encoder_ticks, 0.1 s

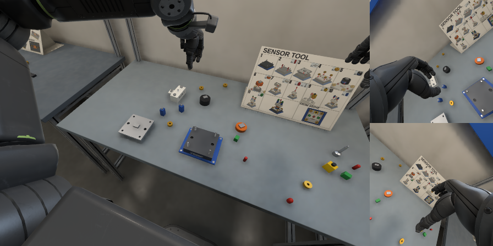R joints 126 51 -99 104 -93 81 -126, 531 -203 414, 0 0 -100, 100 0 0, 81, tips 13 -10 103, 18 89 104, 3 89 105, -11 90 102, -24 88 86. L joints 129 47 -109 111 85 -73 64, 521 160 364, 0 0 -100, -100 3 0, 30, tips 13 -18 104, 20 -60 105, 5 -60 105, -8 -34 55, -18 -33 50. Torso joints 748. Base. Head 22 50. Camera 125 28 593, 59 24 -77, 37 -93 0
3484,2624,924,3230,993,2970,610,81,13,-10,103,18,89,104,3,89,105,-11,90,102,-24,88,86,3511,2581,812,3316,3011,1222,2774,30,13,-18,104,20,-60,105,5,-60,105,-8,-34,55,-18,-33,50,748,0,0,2048,2295,2621

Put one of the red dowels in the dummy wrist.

3484,2624,924,3229,993,2970,609,81,13,-10,103,18,89,104,3,89,105,-11,90,102,-24,88,86,3473,2506,769,3367,2940,1278,2901,30,13,-18,104,20,-59,105,5,-60,105,-9,-34,55,-18,-33,50,748,0,0,2048,2295,2621
